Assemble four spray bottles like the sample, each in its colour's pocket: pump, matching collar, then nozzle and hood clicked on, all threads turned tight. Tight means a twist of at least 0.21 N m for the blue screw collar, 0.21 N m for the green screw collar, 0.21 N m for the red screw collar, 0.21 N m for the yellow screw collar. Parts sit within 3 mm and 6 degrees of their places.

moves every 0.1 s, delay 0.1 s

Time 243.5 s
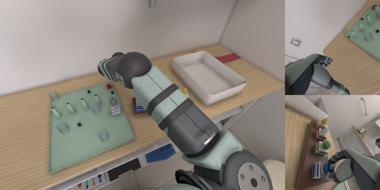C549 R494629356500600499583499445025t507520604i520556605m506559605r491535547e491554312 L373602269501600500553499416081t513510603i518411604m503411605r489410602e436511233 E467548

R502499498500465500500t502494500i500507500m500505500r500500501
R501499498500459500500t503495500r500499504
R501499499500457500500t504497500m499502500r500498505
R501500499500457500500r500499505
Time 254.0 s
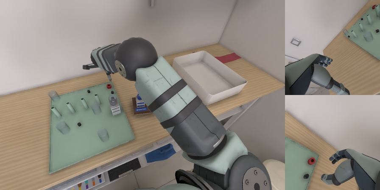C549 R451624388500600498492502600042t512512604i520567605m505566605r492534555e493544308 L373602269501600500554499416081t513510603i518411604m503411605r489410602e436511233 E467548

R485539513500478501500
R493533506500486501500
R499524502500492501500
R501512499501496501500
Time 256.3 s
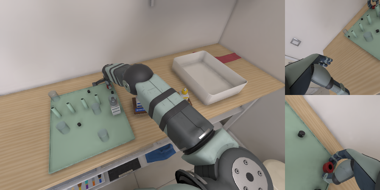C549 R445649393499600499462501592034t512516604i520563605m505562605r492534555e494567318 L373602269501600500553499416081t513510603i518411604m503411605r489410602e436511232 E467548

Ri500495500m500495500
Rt500503500i500495500m500495500
Rt500503500i500495500m500495500
Rt500499500i500495500m500500499
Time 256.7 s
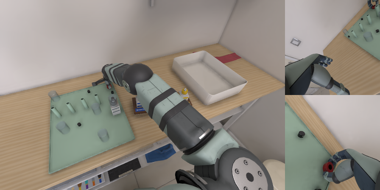C549 R445648393499600499462501592026t512519604i520557605m505557606r492534555e494567318 L373602269501600500554499416081t513510603i518411604m503411605r489410602e436511232 E467548

R501498499500499500500t500503500i500499500m500498499
R502490499500498500500t501510498i499497499m500496498r500500499
R503479499500496500500t501514497i499496498m500494498r500500497
R506466497500492500500t501511498
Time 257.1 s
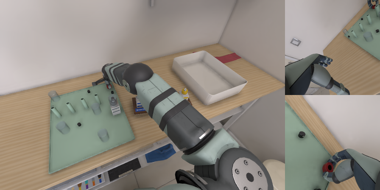C549 R445647393500600499461501592024t512519604i520555606m505555605r492534555e494565318 L373602268501600500554499416081t513510603i518411604m503411605r489410602e436511232 E467548

R512458495500487500500t501511497i499495498m500494498
R524453491500480500500t501512498i499494499r500500498
R536454487500474500500t501512497r500500498
R546462484499469500500t501513497m500493498r500500498
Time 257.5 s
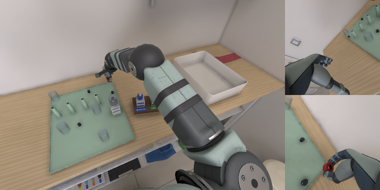C549 R450630391500600499444501583023t513520604i520555605m505555605r492534552e501549317 L373602268501600500553499416081t513510603i518411604m503411605r489410602e436511232 E467548

R553472481499466500500t501515496i499493498m500492497r500500498
R557481479499464500500t501516496r500501498
R558488478500463500500r500501498
R560494478500462500500i499493498r500501498
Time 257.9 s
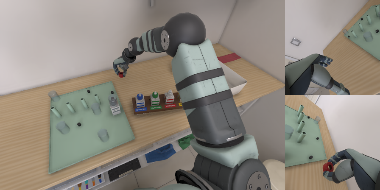C549 R470617384499600499412500547022t512520604i520555605m506555605r492534549e520535318 L373602269501600500553499416081t513510603i518411604m503411605r489410602e436511233 E467548

R560497478499462499500
R561499478499462499500
R561501478499462499500
R560502478500462499500t502516496r500501499
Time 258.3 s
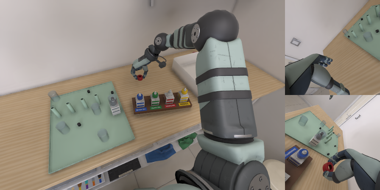C549 R495615374499600499400499493022t512520604i520555605m506555605r491535547e538536321 L373602269501600500553499416081t513510603i518411604m503411605r489410602e435511232 E467548

R559502478500463499500
R555503480499466499500
R548505483499470499500
R536506487500477499500e517511502
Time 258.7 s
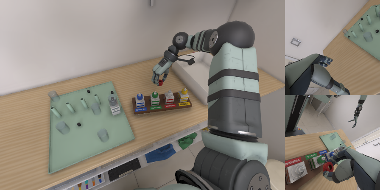C549 R519615366499600499418499443022t513520604i520555605m506555605r491536547e551543324 L373602269501600500553499416081t513510603i518411604m503411605r489410602e435511233 E467548

R523506490500485499500e509504501
R511503493499492499500e504502500
Re501502500
hold
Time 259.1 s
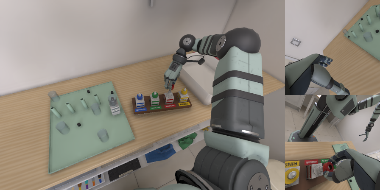C549 R530618362500600499434499425022t513520604i520555605m506555605r491536547e556545324 L373602269501600500553499416081t513510603i518411604m503411605r489410602e435511233 E467548

hold
hold
hold
R498499498
hold
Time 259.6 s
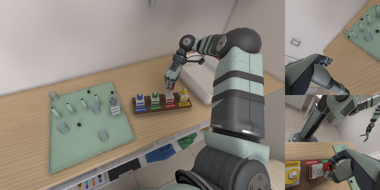C549 R531618362500600498434499425022t513520604i520555605m506555605r491536547e556545324 L373602269501600500554499416081t513510603i518411604m503411605r489410602e435511233 E467548

hold
hold
R500505497501500500500
R500511496501500501500
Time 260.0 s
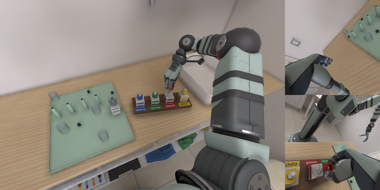C549 R530618362500600498434499425022t513520604i520555605m506555605r491536547e556545324 L373602269501600500554499416081t513510603i518411604m503411605r489410602e435511233 E467548

R500514496
R500514497
R500512498
R500509499
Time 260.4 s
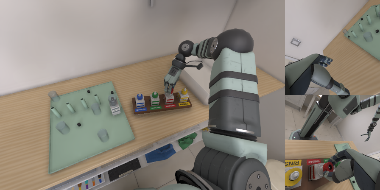C549 R530624361499600499434499425022t513520604i520555605m506555605r491536547e553547325 L373602269501600500554499416081t513510603i518411604m503411605r489410602e435511233 E467548

R500504499
R500501498
hold
hold
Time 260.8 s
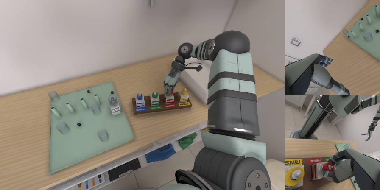C549 R530626361499600499434499425022t513520604i520555605m506555605r491536547e552548326 L373602269501600500554499416081t513510603i518411604m503411605r489410602e435511233 E467548

R500499499500517500500t502517495i499492497m499491496
R500499500500534500500t502518494
R501499500500545499500
R501499500499551499500t502518495
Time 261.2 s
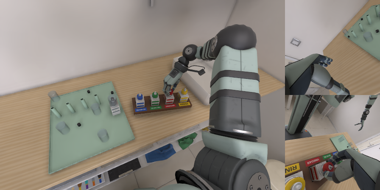C549 R530626361499600499414499450022t512521604i520555605m505555605r491536547e552544324 L373602269501600500553499416081t513510603i518411604m503411605r489410602e435511233 E467548

R500499500500553500500
R500499500500553500500
R501499500500553499500
R500500500500553499500
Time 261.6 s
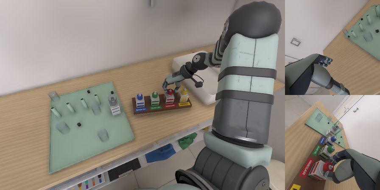C549 R531626362500600497403500526022t512521604i520555605m505555605r491536547e550530316 L373602269501600500554499416081t513510603i518411604m503411605r489410602e435511233 E467548

R500500500500553499500
R500500499501553499500
R500500499501552499500
R500500499501551499500
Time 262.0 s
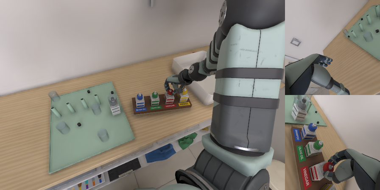C549 R531627362500600498450502587022t512521604i520555605m505554605r491536547e540521308 L373602269501600500554499416081t513510603i518411604m503411605r489410602e435511233 E467548

R499500499500550500500e450496485
R499500498500551500500e462500487
R501500498501552500500
R501499498501553500500
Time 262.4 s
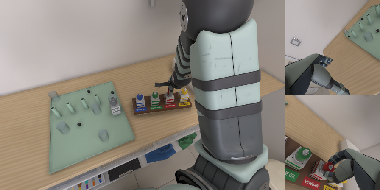C549 R531627361500600498522502597022t512521604i520555605m505555605r491536547e522518301 L373602269501600500554499416081t513510603i518411604m503411605r489410602e435511233 E467548

R500500499501554500500
R499500499500554500500
R499500499500554500500
R500501499500554500500
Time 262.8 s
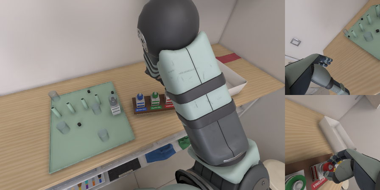C549 R531627361500600499585501553022t512521604i520555605m505555605r491536547e506524300 L373602269501600500554499416081t513510603i518411604m503411605r489410602e436511233 E467548

R501501499500554501500
R501501499500553501500
R501501499499553500500
R500500499499553500500
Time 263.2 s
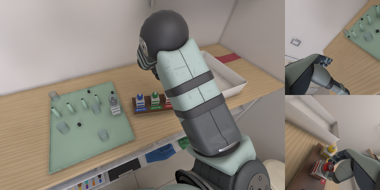C549 R531627361500600500597500476022t512521604i520555605m505555605r491536547e506532309 L373602269501600500553499416081t513510603i518411604m503411605r489410602e436511233 E467548

R501501500499549500500
R501501500500542501500
R501500500500527501500
hold
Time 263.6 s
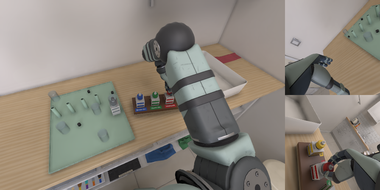C549 R531627361500600499561499421022t512521604i520555605m505555605r491536547e514541320 L373602269501600500553499416081t513510603i518411604m503411605r489410602e435511233 E467548

hold
R500500499500500500500
hold
R501501499t503516496i499493498m500492497
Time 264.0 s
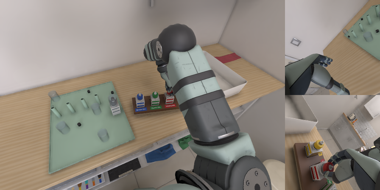C549 R531627362500600499557499418022t512521604i520555605m505555605r491536547e516542321 L373602269501600500554499416081t513510603i518411604m503411605r489410602e436511233 E467548

Rt501507499i500497500m500496499
R501500498t500499500i500501500m500501500
R501500498
R501501499500499500500t500499500m500501500
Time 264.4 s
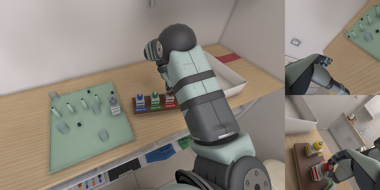C549 R532627361500600499557499418024t512519604i520556605m505556605r491536547e516542321 L373602269501600500554499416081t513510603i518411604m503411605r489410602e435511233 E467548

R500500499500486500500i500501500
R500499498501470500500t500498500i500502500m500502500
R500499498501458500500t500495500i500506500m500506500r500499502
R500499498500451500500t500496500m500506500r500499504e474481473
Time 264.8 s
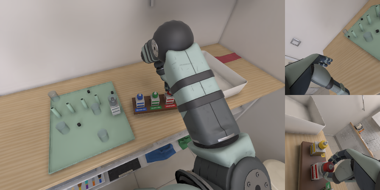C549 R532628361500600499579500438028t512518604i520558605m505558605r491536547e513539318 L373602269501600500553499416081t513510603i518411604m503411605r489410602e435511232 E467548

R500498498500448500500t501498500r500499505
R500498498501448500500r500499505
R501499499501448500500r500499504
R501499500500448500500r500499504
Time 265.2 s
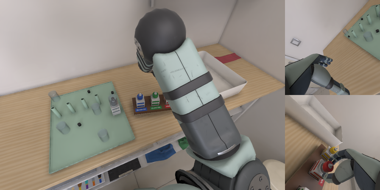C549 R531628361500600499599500511035t512515604i520563605m505563605r492534552e504531306 L373602269501600500554499416081t513510603i518411604m503411605r489410602e436511233 E467548

R501499501500448500500
R501499501500447501500
R501499501500447501500
R501499501501448500500
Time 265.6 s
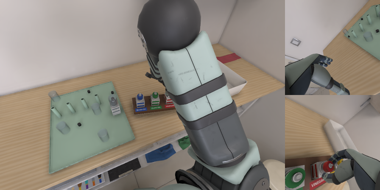C549 R531627361500600498563502578035t513515604i520563605m505563605r492534555e506523299 L373602269501600500553499416081t513510603i518411604m503411605r489410602e436511233 E467548

R501500501500449500500e542489509
R501500501500451500500
R501499501500451501500
R501499501500450501500
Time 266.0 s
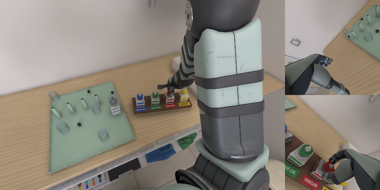C549 R531627361500600498494502600035t513515604i520563605m505563605r492534555e524518302 L373602269501600500553499416081t513510603i518411604m503411605r489410602e435511233 E467548

R501499500500448500500
R500499500500447500500
R499499499500447501500
R500499499500447501500
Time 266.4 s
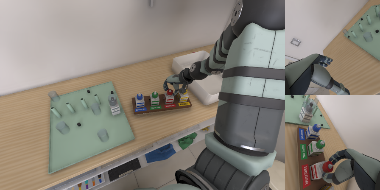C549 R531627362500600497427502568035t513515604i520563605m505563605r492534555e546521308 L373602269501600500553499416081t513510603i518411604m503411605r489410602e435511233 E467548

R500499498501447501500
R500499497501447501500
R499500497500447500500
R499500497500447500500
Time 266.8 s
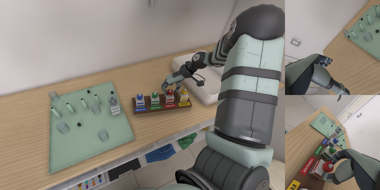C549 R531627362500600498400500496035t513515604i520563605m505563605r492534555e553532316 L373602269501600500553499416081t513510603i518411604m503411605r489410602e435511233 E467548

R499499497500450500500
R500499497501456500500
R500499498501469500500
R500499498500485500500
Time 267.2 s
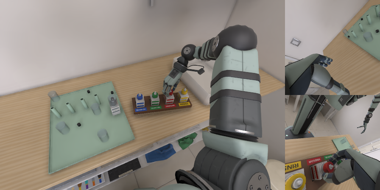C549 R531627361499600500426499432035t513515604i520563605m505563605r492534555e552544324 L373602269501600500553499416081t513510603i518411604m503411605r489410602e435511232 E467548

hold
hold
hold
R499499498500501500500t500504500i500497500m500497500
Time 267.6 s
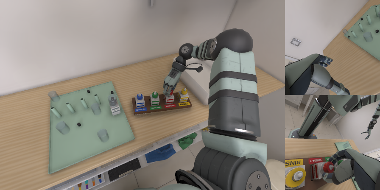C549 R531627361499600499432499427035t513515604i520563605m505563605r492534555e552546326 L373602269501600500554499416081t513510603i518411604m503411605r489410602e435511233 E467548

Rt500507500i500496500m500496500
R499499498t500505500m500496500
Rt500504500i500496500m500496500
Rt500504500i500496500m500496500
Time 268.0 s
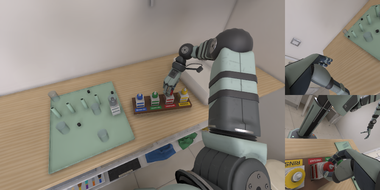C549 R531627361499600499431499428027t513520604i520559605m505559605r492534555e552546325 L373602269501600500553499416081t513510603i518411604m503411605r489410602e435511233 E467548

R500499498500503500500t500499500i500496500m500496500
R500499499500516500500t500501500i500501500m501500500
R500499499500532500500t501509498i499498499m500497499r500500499
R500499499500544499500t502517496i499495499m500494498r500500497
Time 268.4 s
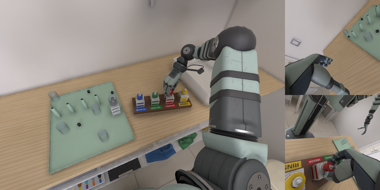C549 R531627361499600499420499440026t512519605i520557605m505557605r492534555e553545324 L373602269501600500553499416081t513510603i518411604m503411605r489410602e435511232 E467548

R500499499500550499500t502520494i499491498m500492497
R500499500500552500500m500491497
R500499500500553500500t503519494i499489497m500490496r500500498
R500499500500553499500r500500498
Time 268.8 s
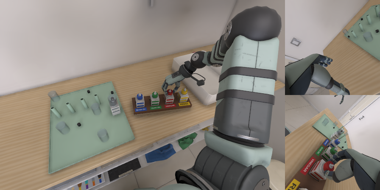C549 R531627362500600498400500510022t512523604i520557605m506557605r492534553e552533317 L373602269501600500554499416081t513510603i518411604m503411605r489410602e435511233 E467548

R500499500500552499500r500500498
R500499500500552499500t504519494r500500498
R500499499501553499500
R500499499501552499500r500501498
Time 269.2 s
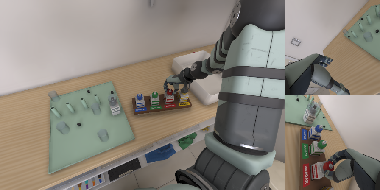C549 R531627362500600497436503577021t512523604i521556605m506556605r492534550e546522309 L373602269501600500554499416081t513510603i518411604m503411605r489410602e435511233 E467548

R499499498501550499500
R499500498501549500500e450496489
R500500498501549500500t504519494r500501498e457501490
R500499499501550500500
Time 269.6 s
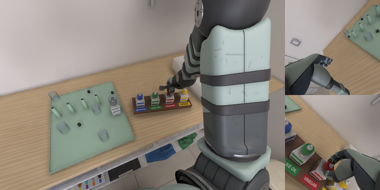C549 R531628361500600498505502600021t512523604i521556605m506556605r492535548e528518303 L373602269501600500554499416081t513510603i518411604m503411605r489410602e435511233 E467548

R500499499500552500500
R499500499501554500500
R500500499501554500500
R500500499500553500500
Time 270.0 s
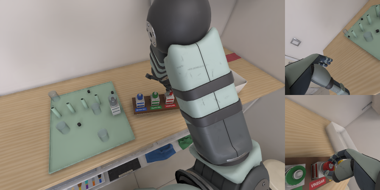C549 R531628361500600499573501569021t513522604i521556605m506556605r492535547e509522300 L373602269501600500554499416081t513510603i518411604m503411605r489410602e436511233 E467548

R501500499500553500500
R501500499500553500500
R501500499500553500500
R501500499500553500500
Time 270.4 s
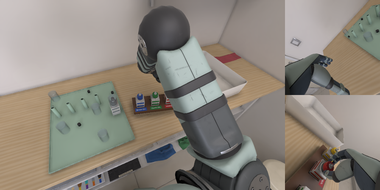C549 R531628361500600499600500497021t513522604i521556605m506556605r492535547e506530307 L373602269501600500554499416081t513510603i518411604m503411605r489410602e436511233 E467548

R501500499499553501500
R501500499499549501500
R501500499500543500500
R501500499500529500500
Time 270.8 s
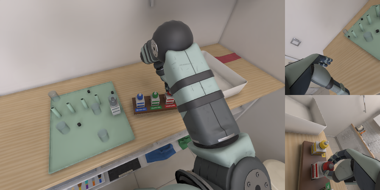C549 R531628361500600499571499429021t513522604i521556605m506556605r492535547e513539318 L373602269501600500553499416081t513510603i518411604m503411605r489410602e436511232 E467548

hold
R500500498500502500500t505520494i497490497m499491497r500501500
R500500498
hold
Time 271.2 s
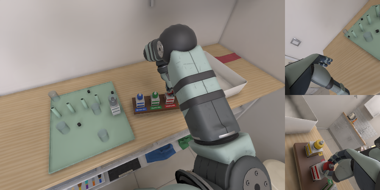C549 R531628361500600499557499418021t514522604i520556605m505556605r492536547e517542322 L373602269501600500554499416081t513510603i518411604m503411605r489410602e436511233 E467548

hold
hold
R502500500
Rt502520493m500493497
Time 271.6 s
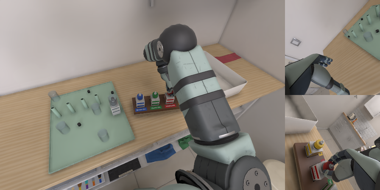C549 R532628361500600499557499418021t515522604i519557605m505555605r492536547e517542322 L373602269501600500553499416081t513510603i518411604m503411605r489410602e436511233 E467548

hold
hold
Rt501513496i500493498m500495498
R500500498t500503500i500498500m500498500
R500500498500501500500t500499500i499500500m500499500
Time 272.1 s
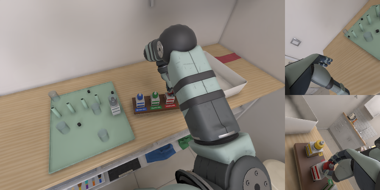C549 R532628362500600499557499418021t515523604i520557605m505556605r492536547e517543322 L373602269501600500553499416081t513510603i518411604m503411605r489410602e436511233 E467548

R500500499500498500500i499501500m500501500
R500500499500483500500t501500500
R500500498500467500500t501500500i500501500m500501500
R500499498500456500500t500497500i500504500m500504500
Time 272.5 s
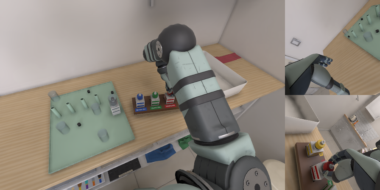C549 R531628361500600499565499424025t515520605i519559605m505557605r492536547e515541320 L373602269501600500554499416081t513510603i518411604m503411605r489410602e435511232 E467548

R500498498500450500500t499494500i500505500m500506500r500499503
R500498498500448500500t498495500i501504500r500499504
R501499499501448500500t498497500i501501500r500499504e486479472
R501499500501447500500t498500500r500499505
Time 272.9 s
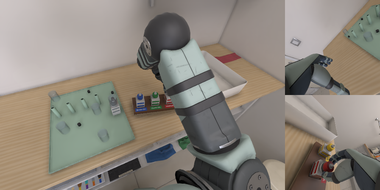C549 R531628361500600498599500485035t514516605i519563605m505562605r492535549e508533310 L373602269501600500554499416081t513510603i518411604m503411605r489410602e436511233 E467548

R500499500500447501500r500499504
R501499500500448501500r500499504
R501499500500448500500
R501499501500447500500
